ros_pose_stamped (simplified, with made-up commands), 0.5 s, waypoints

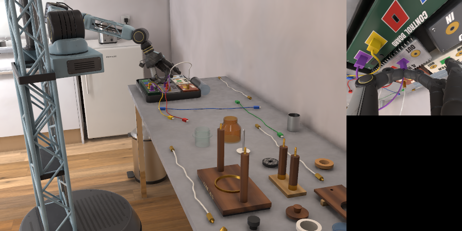R 592 195 77, 35 -29 -89, 83 54 15, 0, tips 0 -12 156, 30 107 170, 0 7 158, -30 109 169. Base. Camera -250 -1659 599, 41 85 -33, 90 -44 -3
pose: {position: {x: 0.5924, y: 0.1953, z: 0.0767}, orientation: {x: 0.479, y: 0.846, z: -0.042, w: 0.231}}
gripper: {position: 0.0000}
thumb: {thumb_x: 0.0000, thumb_y: -0.0119, thumb_z: 0.1561}
index: {index_x: 0.0303, index_y: 0.1074, index_z: 0.1698}
middle: {middle_x: 0.0000, middle_y: 0.0073, middle_z: 0.1584}
ring: {ring_x: -0.0303, ring_y: 0.1086, ring_z: 0.1692}
base: {forward: 0.0000, left: 0.0000, turn_left: 0.000}

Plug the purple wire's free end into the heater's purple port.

pose: {position: {x: 0.5933, y: 0.1951, z: 0.0757}, orientation: {x: 0.479, y: 0.846, z: -0.043, w: 0.230}}
thumb: {thumb_x: 0.0000, thumb_y: -0.0093, thumb_z: 0.1565}
index: {index_x: 0.0303, index_y: 0.1094, index_z: 0.1688}
middle: {middle_x: 0.0000, middle_y: 0.0023, middle_z: 0.1584}
ring: {ring_x: -0.0303, ring_y: 0.1093, ring_z: 0.1686}
base: {forward: 0.0001, left: 0.0000, turn_left: 0.000}
